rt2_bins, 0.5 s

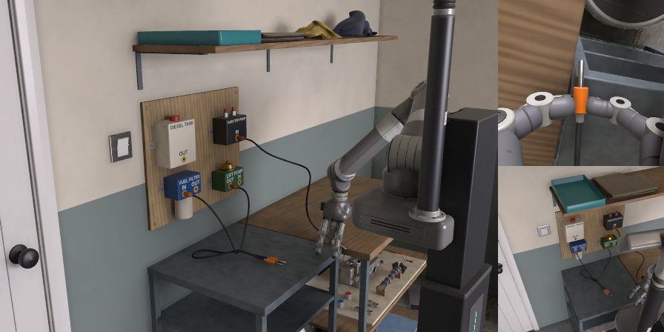R 399 -165 817, 3 6 -100, -25 97 5, 8, tips 0 -17 157, 30 102 173, 0 14 159, -30 103 172. Camera -529 1396 1600, 63 -73 -26, -76 -65 -1

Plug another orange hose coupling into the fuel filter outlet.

0 128 128 148 128 128 128 255 128 128 128 128 127 129 128 128 128 128 125 130
